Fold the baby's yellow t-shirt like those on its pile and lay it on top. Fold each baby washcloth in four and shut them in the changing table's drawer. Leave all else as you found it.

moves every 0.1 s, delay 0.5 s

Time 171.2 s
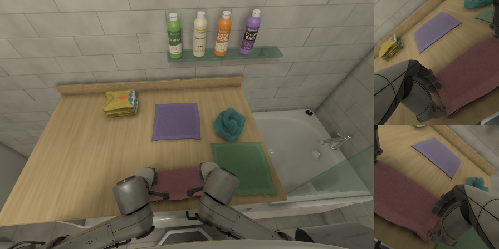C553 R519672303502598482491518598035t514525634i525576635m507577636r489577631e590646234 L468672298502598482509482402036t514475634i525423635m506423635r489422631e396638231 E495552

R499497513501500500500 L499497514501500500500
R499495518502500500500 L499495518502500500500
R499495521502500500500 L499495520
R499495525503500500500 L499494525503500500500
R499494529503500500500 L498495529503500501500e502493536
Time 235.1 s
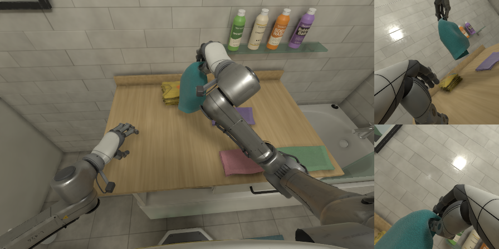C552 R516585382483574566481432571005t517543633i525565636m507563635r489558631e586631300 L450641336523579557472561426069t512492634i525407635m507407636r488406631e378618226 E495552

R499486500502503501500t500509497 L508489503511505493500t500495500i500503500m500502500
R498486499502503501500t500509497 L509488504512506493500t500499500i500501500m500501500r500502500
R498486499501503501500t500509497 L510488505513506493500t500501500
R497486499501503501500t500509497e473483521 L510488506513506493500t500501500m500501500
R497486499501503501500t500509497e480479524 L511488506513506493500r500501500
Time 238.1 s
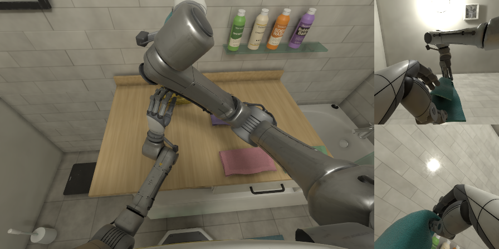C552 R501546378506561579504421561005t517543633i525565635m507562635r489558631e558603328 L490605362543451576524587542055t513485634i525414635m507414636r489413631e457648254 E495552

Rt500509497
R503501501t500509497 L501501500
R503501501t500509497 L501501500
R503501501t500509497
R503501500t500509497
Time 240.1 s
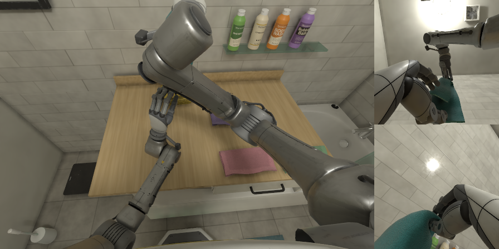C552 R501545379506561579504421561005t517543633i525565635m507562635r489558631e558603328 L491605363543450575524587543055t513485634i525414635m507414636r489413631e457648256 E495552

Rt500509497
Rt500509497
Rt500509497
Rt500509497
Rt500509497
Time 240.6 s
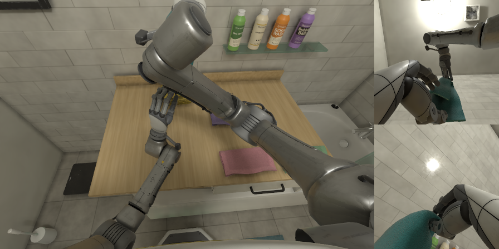C552 R501545379506561579504421561005t517543633i525565635m507562635r489558631e558603328 L491605363543450575524587543055t513485634i525414635m507414636r489413631e457648256 E495552

Rt500509497
Rt500509497
Rt500509497
Rt500509497
Rt500509497
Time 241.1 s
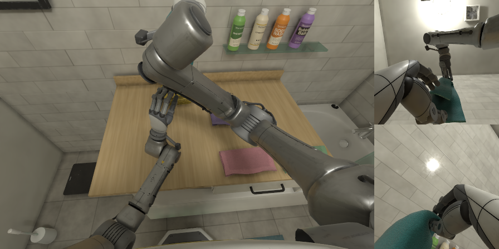C552 R501545379506561579504421561005t517543633i525565635m507562635r489558631e558603328 L491605363543450575524587543055t513485634i525414635m507414636r489413631e457648256 E495552

Rt500509497
Rt500509497
Rt500509497
Rt500509497 Lt500499500i500501500r500501500
Rt500509497 L503499501501497500500
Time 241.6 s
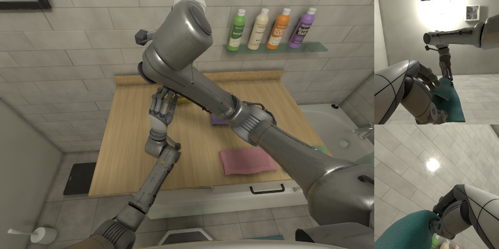C552 R501545379506561579504421561005t517543633i525565635m507562635r489558631e558603328 L491605363543450575524587543055t513485634i525414635m507414636r489413631e457648256 E495552

Rt500509497 L504497502503493499500t500499500i500502500m500501500r500502500e494499504
Rt500509497 L505496503504490499500t500497500m500502500r500501500e492499507
Rt500509497 L505496504505489499500t500492499i500504499m500503499r500502500e491499508
Rt500509497 L505495504505488499500t500498500i500501500m500502500e492498509
Rt500509497 L505494504505488499500t500497500i500502500m500502500r500502500e493497510
Rt500509497 L505494505505487499500t500501500i500500501e493497511
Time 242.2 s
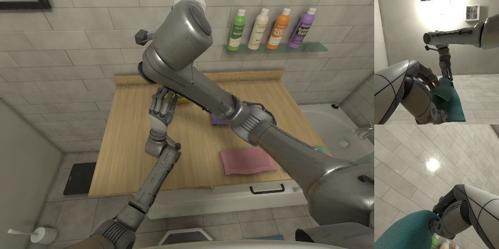C552 R501545379506561579504421561005t517543633i525565635m507562635r489558631e558603328 L491604363542450576524587544054t513485634i525414635m507414636r489414631e458647256 E495552

Rt500509497 L505494505506487499500i500501500m500502500r500502500e493497513
Rt500509497 L506494505506487499500t500498500i500501500e493496514
Rt500509497 L506495505505487499500t500493499i500504499m500502499r500502500e492496514
Rt500509497 L505495505505488499500t500500501i500501500m500501500e490496514
Rt500509497 L505495504505489499500t500497500i500503500m500502500r500502500e490496514
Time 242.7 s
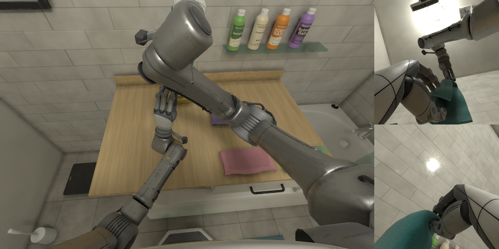C552 R501545379506561579504421561005t517543633i525565635m507562635r489558631e558603328 L492601365526443578516582555047t514480634i525417635m507417635r489416631e459646261 E495552

Rt500509497 L504496504504490499500t500502501i500500501m500501501r500501500e491496512
Rt500509497 L504496503503491499500e492497509
Rt500509497
Rt500509497 L503500500501498500500
Rt500509497
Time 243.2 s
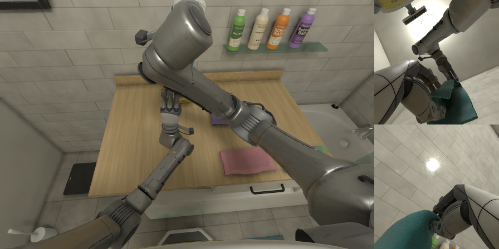C552 R501545379506561579504421561005t517543633i525565635m507562635r489558631e558603328 L494598368507434575504575565040t514476633i525420635m507420635r489419631e460643269 E495552

Rt500509497
Rt500509497
Rt500509497
Rt500509497
Rt500509497 L501500500t500499500i500501500m500501500r500501500
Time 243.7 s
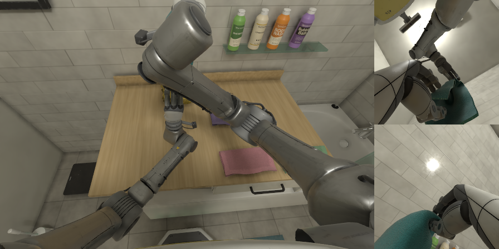C552 R501545379506561579504421561005t517543633i525565635m507562635r489558631e558603328 L494596369497431572497572569041t514478634i525420636m507420636r489420631e461641274 E495552

Rt500509497 L501493501501498500500e484500502
Rt500509497 L501486503502496500500t500498500i500502500m500502500r500502500e480499507
Rt500509497 L502481503r500502500e477498508
Rt500509497 L502482502500497500500t500498500i500503500m500503500e476499506
Rt500509497 L502486501t500498499i500503499m500502499r500504500
Rt500509497 L502493500t501493499i500505499m500503499r500507500
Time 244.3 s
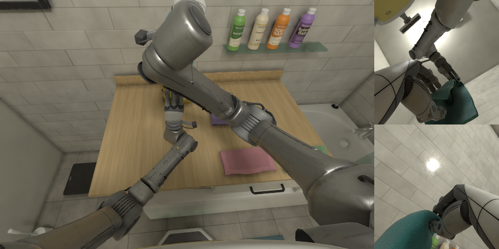C552 R501545379506561579504421561005t517543633i525565635m507562635r489558631e558603328 L494595369497431572497572569041t514478634i525420636m507421636r489420631e461641274 E495552

Rt500509497 Lt500497500i500504500m500504500r500503500
Rt500509497 Lt500497500i500504500m500504500r500504500
Rt500509497 L501503499t500497500i500504500m500505500r500503500
Rt500509497 Li500505500m500505500r500505500
Rt500509497 L501503500t501497500i500504500m500505500r500504500
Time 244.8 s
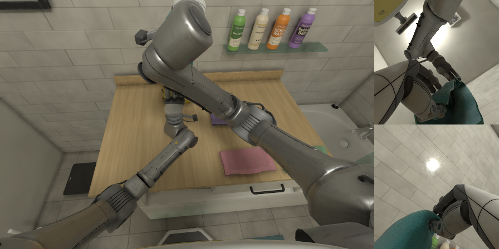C552 R501545379506561579504421561005t517543633i525565635m507562635r489558631e558603327 L494587370493430571493571570035t514475634i525424636m506424636r489423631e456639278 E495552

Rt500509497 L502503500t500497500i500504500m500505500r500504500
Rt500509497 L502503500t500497500i500504500m500504500r500504500
Rt500509497 L502503500t501497500i500505500m500504500r500504500
Rt500509497 L501503500t501497500i500504500m500504500r500504500
Rt500509497 L501503500t501496500i500504500m500504500r500505500
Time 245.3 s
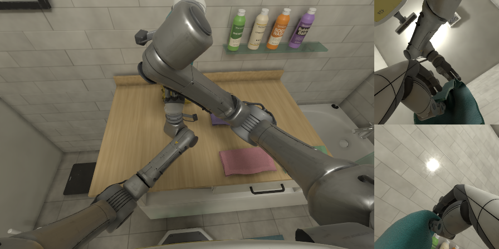C552 R501545379506561579504421561005t517543633i525565635m507562635r489558631e558603328 L494587370493430571493571570023t515470634i525431635m506431635r489430631e456639278 E495552

Rt500509497 L501503499i500505500m500505500r500506500
Rt500509497 L502503499t501497500i500505500m500505500r500506500
Rt500509497 Lt501497501i500505500m500505500r500506500
Rt500509497 Lt501496501i500506500m500505500r500506500
Rt500509497 Lt501496500i500506499m500506500r500505500
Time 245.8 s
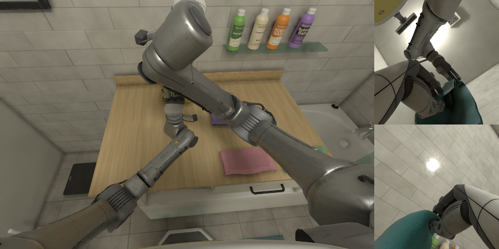C552 R501545379506561579504421561005t517543633i525565635m507562635r489558631e558603328 L494588371493430571493571570012t516465634i525438635m506437635r489437632e456639278 E495552

Rt500509497 Lt501493500
Rt500509497
Rt500509497 Lt501490497i498505498m500504497
Rt500509497 Lt502483494i497509496m499507496
Rt500509497 Lt503479493i496512496m499508496
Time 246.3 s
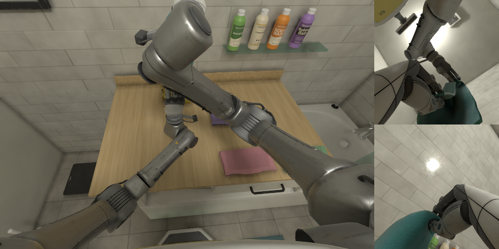C552 R501545379506561579504421561005t517543633i525565635m507562635r489558631e558603328 L494589371493430571493571570001t517461635i525444636m506444636r489446632e456639278 E495552

Rt500509497 Lt502479493
Rt500509497 Lt502480493
Rt500509497 Lt502480493
Rt500509497 Lt502480493
Rt500509497 Lt502480493
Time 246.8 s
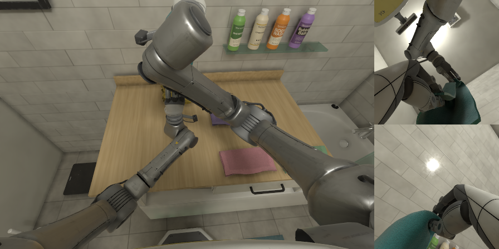C552 R501545379506561579504421561005t517543633i525565635m507562635r489558631e558603328 L494589371493430571493571570000t517461636i526445636m507445637r489449632e456639278 E495552

Rt500509497 Lt502480493
Rt500509497 Lt502480493
Rt500509497 Lt502480493
Rt500509497 Lt502480493
Rt500509497 Lt502480493
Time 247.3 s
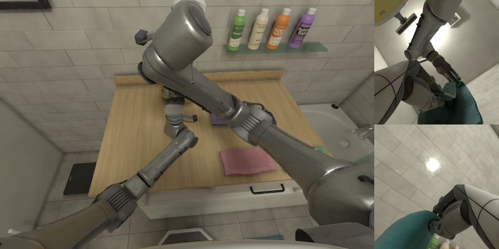C552 R501545379506561579504421561005t517543633i525565635m507562635r489558631e558603328 L494589371493430571493571570000t517460636i525445636m507446637r489449632e456639278 E495552

Rt500509497 Lt502480493
Rt500509497 L501501500t502480493
R503502500t500509497 L499500499497502500500t502480493e477504495
R505503500499499501500t500509497 L497498498493504500500t502480493e467505491
R506504500499498501500t500509497 L495498497491506499500t502480493e462506488
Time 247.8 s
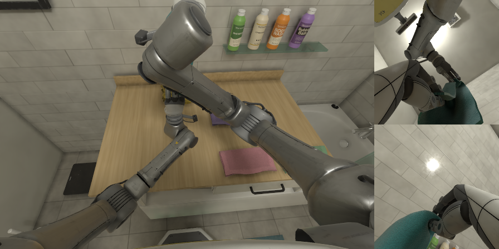C552 R501545379506561579504421561005t517543633i525565635m507562635r489558631e558603328 L494589371493430571493571570000t517460636i525445636m507446637r489449632e456639278 E495552

R506504499499498500500t500509497 L495498497490506499500t502480493e464505488
R506505499498498500500t500509497 L496498497490506499500t502480493e467506485
R506505500498497500500t500509497 L496497497490506500500t502480493e466504485
R506506500t500509497 L495497498489507499500t502480493e465503485
R506506500499498501500t500509497 L494498498488507499500t502480493e467503483
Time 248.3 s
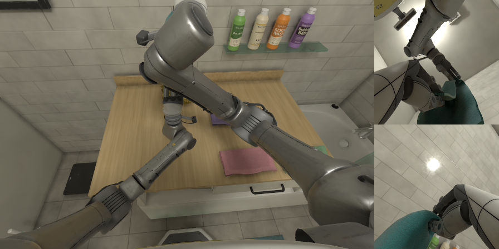C552 R502546379505562578504421562005t517543633i525565635m507562635r489558631e559603327 L493588370495434575496575566000t517460636i525445636m507446637r489449632e452640277 E495552

R506506500498497501500t500509497 L494498498488507499500t502480493e473505479
R506505500498497500500t500509497 L494497497488507499500t502480493
R507506500498497500500t500509497 L494497497488507499500t502480493
R507507500498497500500t500509497 L493497498487508499500t502480493
R506508500498497501500t500509497 L493497498487508499500t502480493
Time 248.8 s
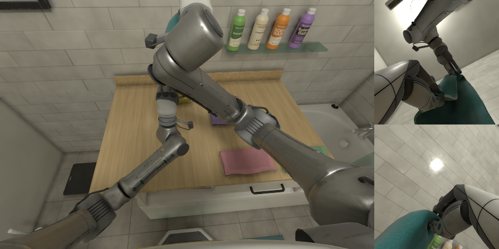C552 R504549379502564577501423564005t517543633i525565635m507562635r489558631e562606326 L490587370505451587505587549000t517460636i525445636m506446637r489449632e439642271 E495552

R505508500498497501500t500509497 L493496498487508499500t502479493
R506508500498497500500t500509497 L493497498486508499500t502479493e492506473
R506508500498497500500t500509497 L493498499486508499500t502479493e495505475
R506508500t500509497 L494497498487508499500t502479493e494504479
R504508500499497500500t500509497 L495495497489508498500t502479493e450490501
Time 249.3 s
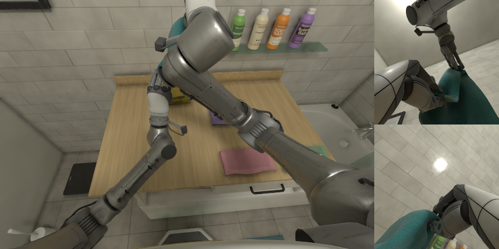C552 R506551379499566575498425566005t517543633i524565635m507562634r489558631e565608325 L487586370515469594511595529000t517461636i525445636m506446637r489449632e436645263 E495552

R504508500498497500500t500509497 L495496498488507499500t502479493e410473521
R503509501497497500500t500509497 L492498501485507499500t502479493e404463527
R503510501497497500500t500509497 L493499502483506498500t502479493
R506510499498498500500t500509497 L496497500483506498500t502479493
R507509498498498500500t500509496 L498496499483506498500t503479493
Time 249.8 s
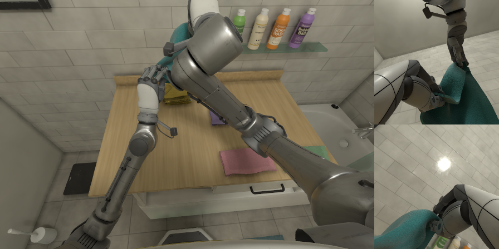C552 R507555379495568573495427568005t517543633i524565635m507562634r489558631e568611323 L483584370528491596516599505000t517461636i525446636m506446637r489449632e439648252 E495552

R506510499497497500500t500510496 L496497499483505498500t503479493
R504511500497497500500t500510497 L495498500483505498500t503479493
R503512500497497500500t500510497 L494498501483505498500t503479493
R503511500497498500500t500510497 L497498501484505498500t503479493e450444510
R504510500497498500500t500510497 L501498500486505499500t503479493e444416520
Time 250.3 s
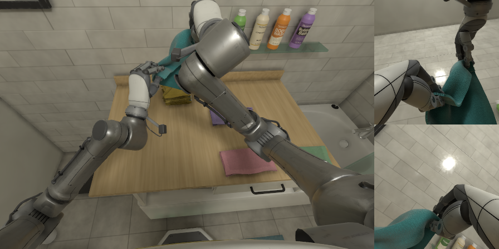C552 R509559379492571570491429570005t517542633i524565635m507562634r489558631e571613320 L480584369538514591518596478000t517461636i525446636m506447636r489449632e407633266 E495552

R504508500498498500500t500510497 L501499500488504499500t503479493e442383528
R505507500498498500500t500510497 L500500500489503499500t503479493e453375525
R504507499t500510496 L496499501491502499500t503479493e470382515
R503506499499499500500t500510496i499491497 L500499500492503500500t503479493e485391510
R503505499499499500500t500510496 L498498500492502500500t503479493e498392507
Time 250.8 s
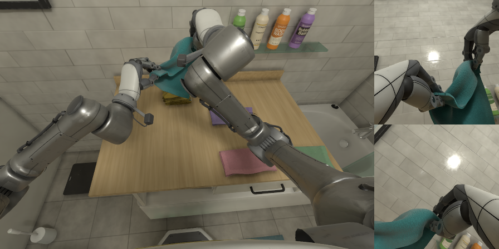C552 R509564379489574566488433573005t517542633i524564635m507562634r489558631e573616318 L478583369547537580519585450000t517461636i525446636m506447636r489449632e389613279 E495552

R503506499498499500500t500510497 L500499500491502499500t503479493e511394506
R504506500t500510497 L499498501492501499500t503479493e524396504
R503506500499499500500t500510497 L501500500491502500500t503479493e538402503
R503506500499498500500t500510496 L500500500491502501500t503479493e551408500
R503507499498498500500t500510496 L500499501490502501500t503479493e577408500
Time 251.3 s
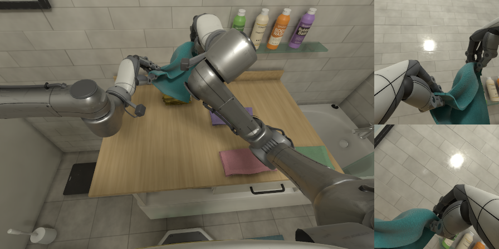C552 R510567379488576564486435575005t517542633i524564635m507562634r489558631e575618316 L477584369552548571517576437000t517461636i524446636m506447636r489449632e378560299 E495552

R503510499498498500500t500510496 L497497502488502500500t503479493e578422493
R504511499498498500500t500510496 L496496503487502500500t503479493e538449482
R503511499498498500500t500510497 L495499501486502500500t503479493e493475477
R500511499497498500500t500510497 L494502501486502500500t503479493e468489477
R499511500497498500500t501510497 L495502501486502500500t503479493e460494477
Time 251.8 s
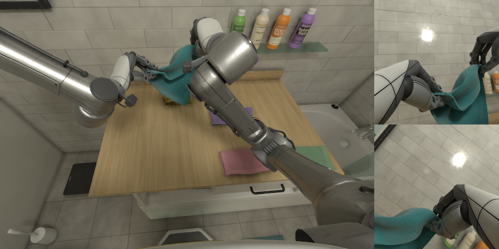C552 R510570379487577562484437576005t517542633i524564635m507562634r489558631e576619315 L475584369556555562517566427000t516461636i524446636m506447636r489449632e401510309 E495552

R502511500498498500500t501510496 L497501502487502500500t503479493
R505510500498498500500t501510496 L498501501488501499500t503479493i498511496
R506509499t501510496 L499501501488501499500t503479493
R504509499498499500500t501510497 L499501501489501499500t503479493
R502508499t501510497 L498500501492501499500t503479493
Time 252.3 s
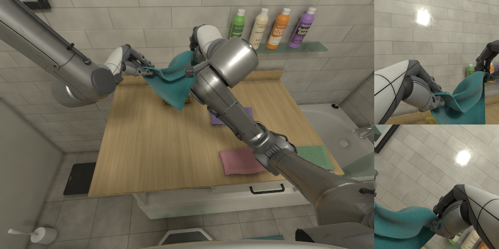C552 R510575379486580559481440578005t517542633i524564635m507562634r489558631e578621313 L472582370560565546512549414000t516461636i524446636m506447636r489449632e424486305 E495552

R501504500499499500500t501510497 Lt503479493
Rt501510496 L501500500499500500500t503479493
Rt501510496 Lt503479493
Rt501510496 Lt503479493
Rt501510497 Lt503479493
